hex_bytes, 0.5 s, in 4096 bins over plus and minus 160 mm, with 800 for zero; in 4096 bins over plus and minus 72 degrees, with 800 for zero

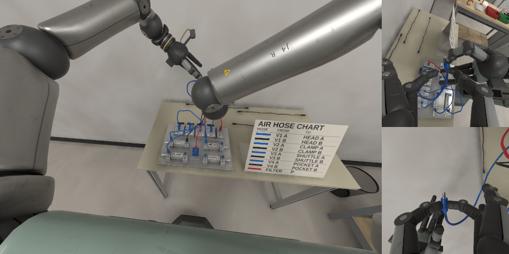R 72 288 499, 3 25 97, -26 93 -24, 6, tips 0 -14 129, 23 78 145, 0 10 131, -23 79 145. L 33 259 505, 72 66 -18, -2 -24 -97, 30, tips 0 25 145, 23 -101 131, 0 -22 146, -23 -103 129. Base. Head 6 49. Camera 1555, 0 76 65, 100 0 0

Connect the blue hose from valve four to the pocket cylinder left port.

81680683E800800800FFF8008008008008008008008008008008008008067C08167FC8007FCC31800800800800800800800800800800800800788819800800800
